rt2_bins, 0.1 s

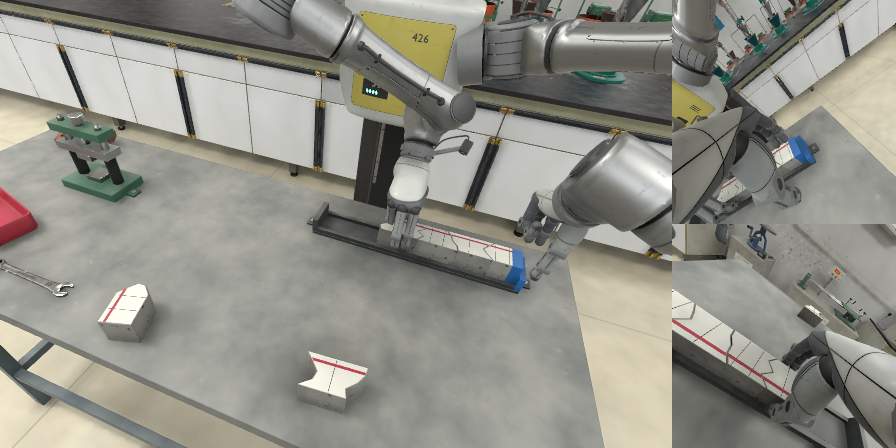R 439 128 45, 0 1 -100, 100 0 0, 51, tips 13 17 134, 25 84 136, 7 83 136, -11 46 60. L 503 346 133, 0 0 -100, 100 3 0, 69, tips 12 -8 134, 25 -94 135, 7 -94 135, -11 -44 71. Base. Camera 1004 157 520, -72 -22 -65, -35 93 7

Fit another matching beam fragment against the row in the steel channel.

0 128 128 128 128 128 128 90 128 127 129 128 130 129 128 130 129 128 129 129 128 128 128 128 128 128 84 128 128 128 128 128 128 128 128 128 128 128 128 128 128 128
